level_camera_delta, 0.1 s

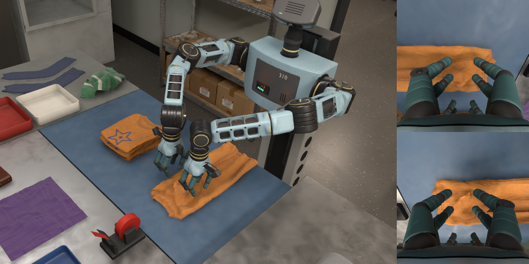R -39 902 985, 0 100 0, 71 0 71, 36, tips 19 -27 131, 19 26 132, -19 26 132, -19 -26 131. L 52 901 897, 0 100 0, -71 0 -71, 37, tips 19 26 131, 19 -27 131, -19 -27 131, -19 26 131. Base. Camera 994, 4 60 80, 100 -7 0

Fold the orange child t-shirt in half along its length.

R499501499500500500501t500500500i500500500m500500500r500501500 L499501499500500500501t500499500i500500500m500500500r500500500 B523500500
